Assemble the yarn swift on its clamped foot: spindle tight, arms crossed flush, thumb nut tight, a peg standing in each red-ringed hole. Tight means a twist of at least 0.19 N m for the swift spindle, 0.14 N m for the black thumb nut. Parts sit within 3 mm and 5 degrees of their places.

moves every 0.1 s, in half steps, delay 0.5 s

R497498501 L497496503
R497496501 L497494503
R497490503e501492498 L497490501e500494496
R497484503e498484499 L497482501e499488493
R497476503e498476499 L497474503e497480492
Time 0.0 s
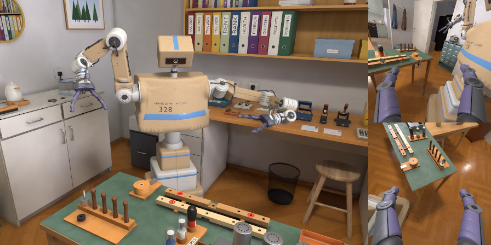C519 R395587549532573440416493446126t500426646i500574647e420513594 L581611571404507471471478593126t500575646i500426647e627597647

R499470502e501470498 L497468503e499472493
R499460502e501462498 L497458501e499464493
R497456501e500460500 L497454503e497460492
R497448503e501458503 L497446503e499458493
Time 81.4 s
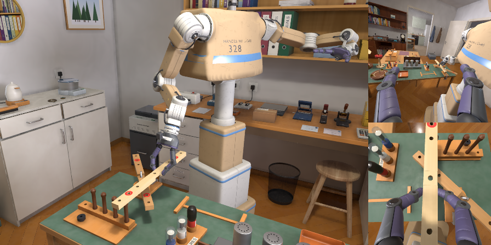C519 R478629485470586458419501559023t500481645i500521646e480561571 L671527572427507432433478571126t500575646i500426647e679516654

R476504533501542503500e551518480
R481504525501532503500e559516483
R486506518501522503500e551512486
R490512509501512503500e529506492
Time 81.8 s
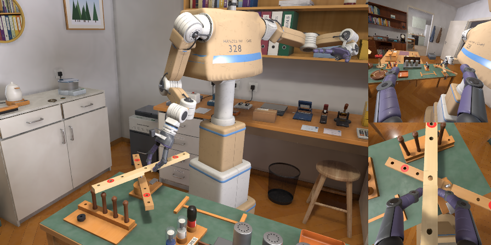C519 R471630494456585471446501584023t500481645i500521646e488565568 L671527572427507432433478571126t500575646i500426647e679516654

R492518503499506502500
R496512500
R497504501
hold
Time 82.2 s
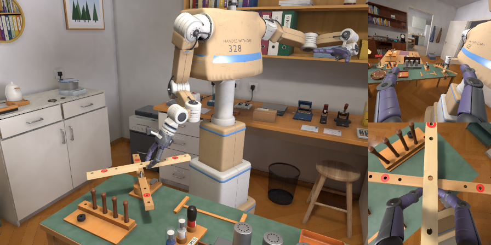C519 R467631500450585483469500595023t500481645i500521646e498568565 L672527572427507432433478571126t500575646i500426647e679516654

hold
hold
hold
hold
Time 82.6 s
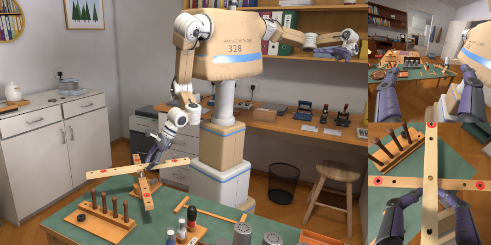C519 R467634501449585484472500596023t500481645i500521646e499568566 L671527572427507432433478571126t500575646i500426647e679516654

R496500498
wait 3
R498500499500502500500
R502504501501504503500
R502508501500504504500
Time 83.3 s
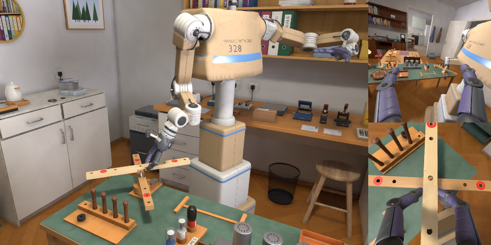C519 R467634501449585484471500596023t500481645i500521646e499568565 L671527572427507432433478571126t500575646i500426647e679516654

R500510500
R500510500
R497508501
R497508501
R497510501
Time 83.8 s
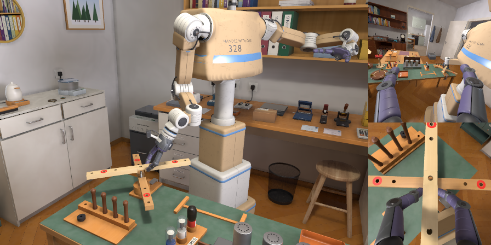C519 R467635501448584486473500596023t500481645i500521646e500568564 L671527572427507432433478571126t500575646i500426647e679516654

R498510499
R497510501
R497510501
R497508501
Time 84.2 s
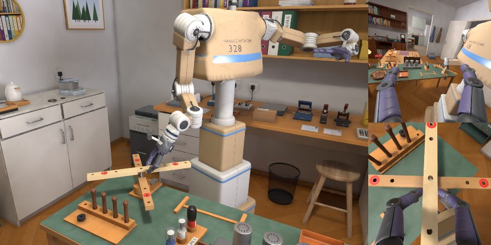C519 R467637501447584486474500596023t500481645i500521646e501568564 L671527572427507432433478571126t500575646i500426647e679516654

R498508499
R497510501
R497510501
R497508501
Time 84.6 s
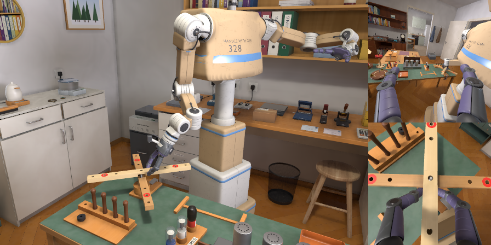C519 R467640501447584486474500596023t500481645i500521646e501568564 L672527572427507432433478571126t500575646i500426647e679516654

R498508499
R498510499
R498510499
R497508501
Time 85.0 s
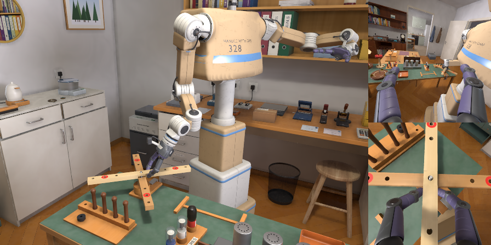C519 R467642501447584486474500596023t500481645i500521646e501568564 L671527572427507432433478571126t500575646i500426647e679516654

R497506501
hold
hold
R498498499
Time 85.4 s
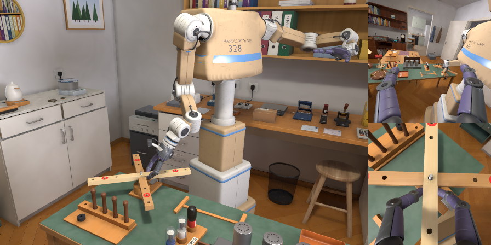C519 R467644501447584486473500596023t500481645i500521646e502569563 L671527572427507432433478571126t500575646i500426647e679516654

hold
hold
hold
hold
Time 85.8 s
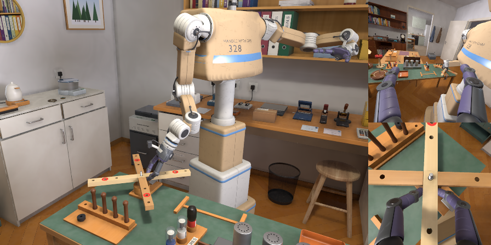C519 R467645501447583486474500596023t500481645i500521646e502569563 L672527572427507432433478571126t500575646i500426647e679516654

Rt500525488i500461478
Rt500513495i500479492
Rt500499500i500500501
Rt500498500i500502500
Rt500496500i500504500
Rt500488500i500511499
Rt500476500i500525499
Ri500521500
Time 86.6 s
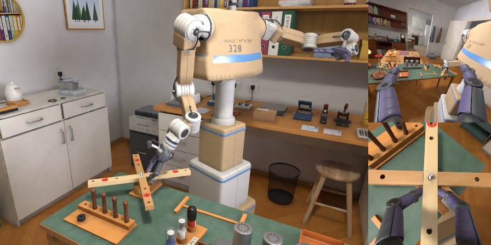C519 R467645501447584486474500596025t500480645i500521647e502569563 L671527572427507432433478571126t500575646i500426647e679516654

Ri500514500
Rt500495500
Ri500501500
R501490503
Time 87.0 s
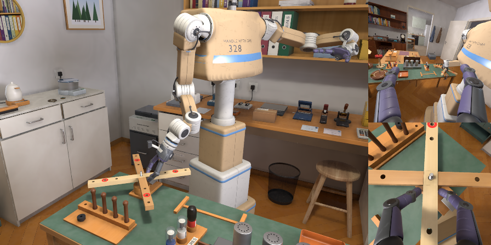C519 R468645500447584486473500596049t500467646i500533647e502569563 L671527572427507432433478571126t500575646i500426647e679516654

R506474502
R507458503
R509450504
R507454503
R504466502
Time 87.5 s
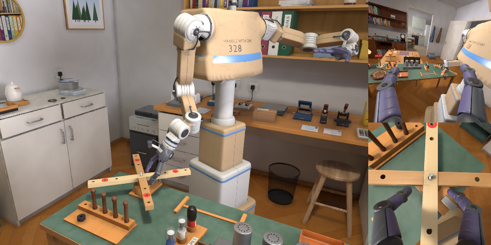C519 R468645501447583486473500596076t500454646i500546647e502569563 L671527572427507432433478571126t500575646i500426647e679516654

R499480502
hold
hold
hold
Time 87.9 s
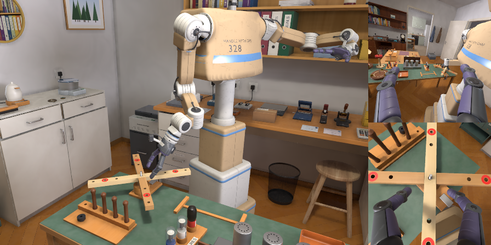C519 R470636501447584485473500596076t500453646i500546647e503568564 L672527572427507432433478571126t500575646i500426647e679516654

B499497499
B496488497
R494500498 B492477493
B489466490
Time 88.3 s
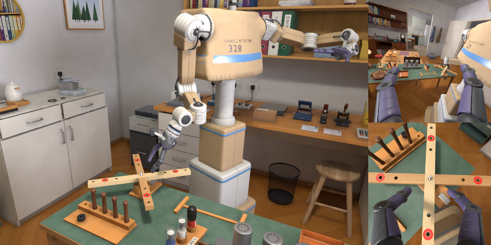C519 R470632502447584486473500596076t500453646i500546647e504568564 L671527572427507432433478571126t500575646i500426647e679516654

B486457488
B483451486
B482449485
B482448485
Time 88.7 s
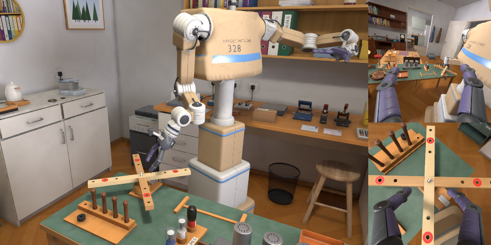C519 R465632501446583486474500597076t500453646i500546647e499569562 L668527570426507433433478571126t500575646i500426647e675516651

B484452486
B485456487
B488466490
B491475492
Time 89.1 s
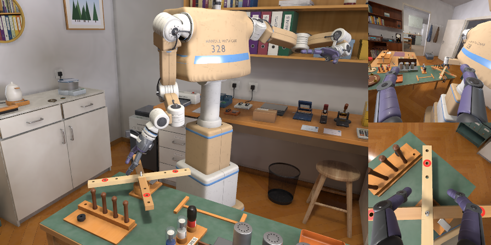C519 R441632496446584488478500598076t500453646i500546647e478569556 L645527556423507436436478574126t500575646i500426647e657516638

B496487496
hold
hold
hold
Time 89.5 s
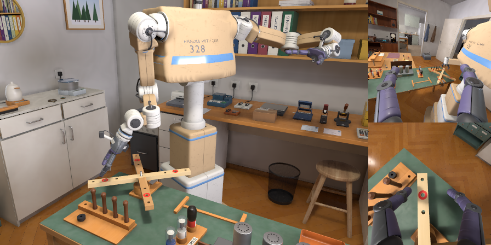C519 R421632493446584490482500598076t500453646i500546647e462569553 L627527546421507439439478576126t500575646i500426647e644516628

hold
hold
hold
hold
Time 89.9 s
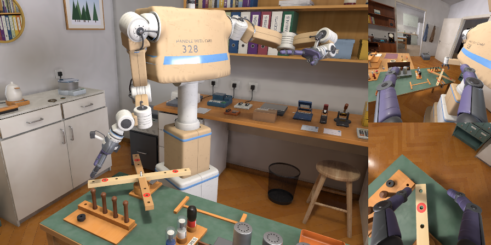C519 R416632492446584491483500599076t500453646i500546647e455569551 L622527544421507439440478577126t500575646i500426647e638516624

hold
R496498490500496496500
R493498480499490491500
R491498468500484485500
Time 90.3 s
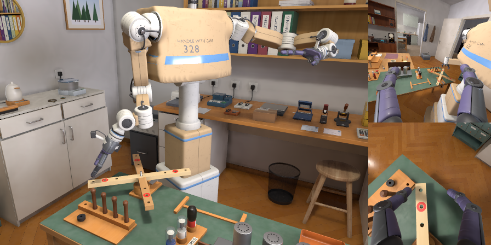C519 R415632492446584491483500599076t500453646i500546647e455569551 L622527544421507440440478577126t500575646i500426647e638516624

R491498459501480481500
R490496455501478481500
R491496453502478479500
R491496453504476480500
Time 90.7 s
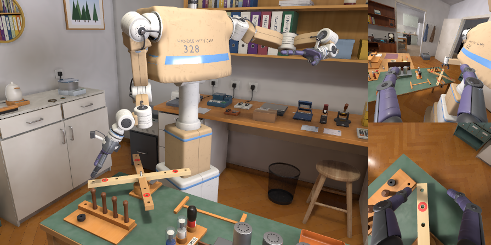C519 R415632491448585490481500598076t500453646i500546647e455569551 L623527544421507440440478577126t500575646i500426647e638516624

R492494456506476481500
R493496454508478481500
R493498454508478481500
R493496454509478482500
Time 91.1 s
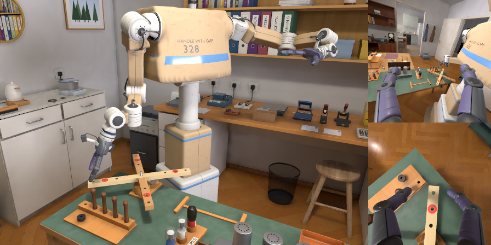C519 R414632480463591484465503594076t500453646i500546647e448569550 L622527544421507440440478577126t500575646i500426647e638516624

R495496455511478483500
R493496454513478484500
R493496454512478486500
R494496456512478487500
